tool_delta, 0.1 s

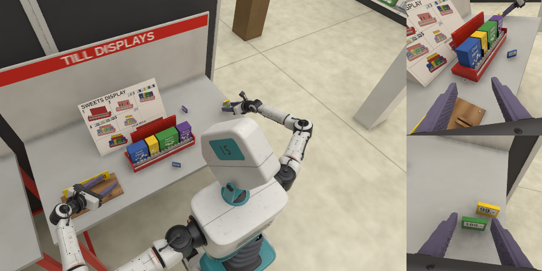R 217 1227 1192, -49 65 59, 77 0 64, 64. L -364 1078 571, 35 50 79, 92 0 -40, 65. Base. Camera 2108, 4 79 61, 100 -5 0

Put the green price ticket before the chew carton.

R501500499500500500468 L500500500 B500500500
